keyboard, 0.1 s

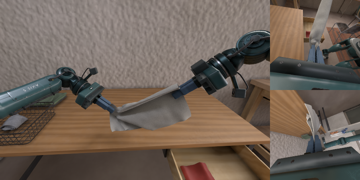R 131 173 331, -72 67 17, -22 1 -97, 3. L -90 265 381, 81 55 -19, -22 -1 -98, 3. Base. Head -6 26. Camera 1329, 0 43 90, 100 0 0

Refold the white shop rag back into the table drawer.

R> r1 l1 L> d2 f2 x2
